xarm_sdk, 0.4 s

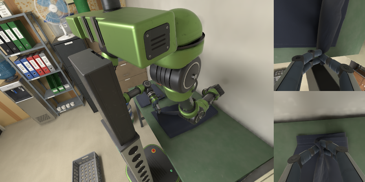R 636 -107 79, 24 1 -97, -21 -98 -6, 1, tips 0 -6 143, 12 7 148, -12 16 144. L 240 75 131, -7 -42 -91, -16 -89 42, 0, tips 0 9 143, 12 -2 145, -12 -4 144. Base. Camera -188 -452 935, 36 69 -63, 79 -58 -18
right.set_servo_cartesian([635.7, -106.6, 79.5, -176.6, -13.6, -12.7])
right.set_gripper_position(5)
right.move_thumb(0.0, -6.5, 143.4)
right.move_index(11.5, 7.0, 147.5)
right.move_middle(-11.5, 15.8, 143.7)
left.set_servo_cartesian([240.4, 75.2, 131.4, 155.0, -0.3, -10.0])
left.set_gripper_position(0)
left.move_thumb(0.0, 9.4, 142.9)
left.move_index(11.5, -2.1, 145.1)
left.move_middle(-11.5, -3.9, 143.8)
base.move(0.0, 0.0, 0.0)

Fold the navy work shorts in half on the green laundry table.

right.set_servo_cartesian([643.6, -88.4, 62.3, -179.2, -14.8, -13.0])
right.set_gripper_position(0)
right.move_thumb(0.0, 14.8, 131.3)
right.move_index(11.5, -17.2, 135.3)
right.move_middle(-11.5, 5.6, 139.5)
left.set_servo_cartesian([252.6, 108.1, 97.5, 157.3, 0.0, -9.5])
left.move_thumb(0.0, -10.7, 131.9)
left.move_index(11.5, 15.0, 135.2)
left.move_middle(-11.5, 8.9, 137.3)
base.move(-0.1, 0.0, 0.0)
